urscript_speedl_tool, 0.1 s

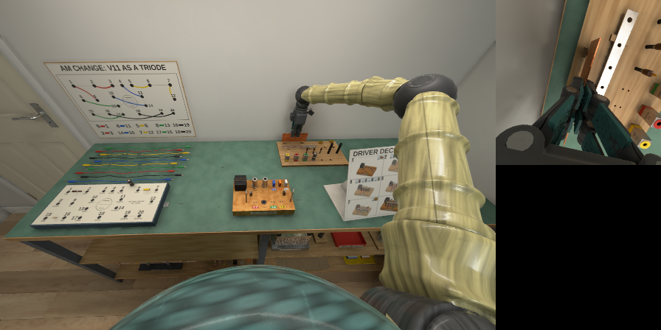R 280 593 853, 0 100 0, 2 0 -100, 1. Base. Camera 680, 0 71 71, 100 0 0

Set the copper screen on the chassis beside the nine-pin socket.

speedl(in_tool([-0.051, 0.097, -0.156, 0.00, 0.00, 0.00]), a=5)
rq_move(255)
set_base([0.000, 0.000, 0.00])
